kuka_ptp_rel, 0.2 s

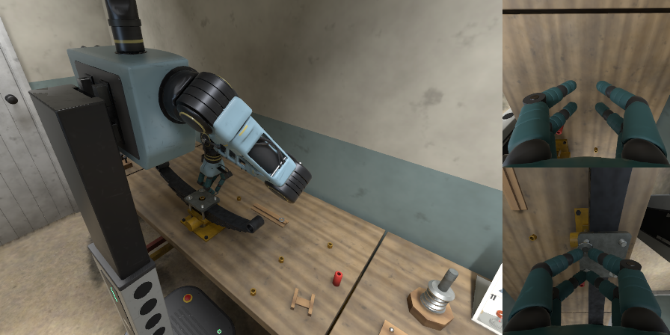R joints 35 31 -84 125 -141 88 89, 242 -13 172, 0 15 -99, -100 0 0, 6, tips 18 -12 129, 19 10 130, -19 6 128, -19 -6 128. L joints 84 83 -120 104 -101 55 24, 364 427 160, 0 0 -100, 100 -1 0, 27, tips 18 22 131, 19 -22 131, -19 -22 131, -19 22 131. Torso joints 890. Base. Camera -245 -627 740, 64 56 -52, 66 -75 2

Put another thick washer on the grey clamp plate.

R: PTP_REL {A1 -0.63, A2 -0.07, A3 -0.75, A4 -0.89, A5 -1.05, A6 -1.03, A7 -0.11}
R: GRIP(0.0)
L: GRIP(27.1)
